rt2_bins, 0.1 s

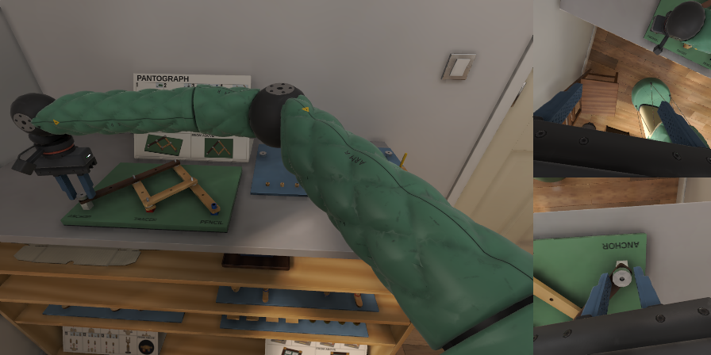R 701 410 67, 0 0 -100, -1 100 0, 34. L 548 543 485, 0 0 -100, 0 -100 0, 110. Base. Head -6 34. Camera 149 -2 465, 82 -10 -57, -11 -99 1

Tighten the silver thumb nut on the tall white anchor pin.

0 128 128 128 128 128 165 176 128 128 128 128 128 128 0 128 128 128 128 128
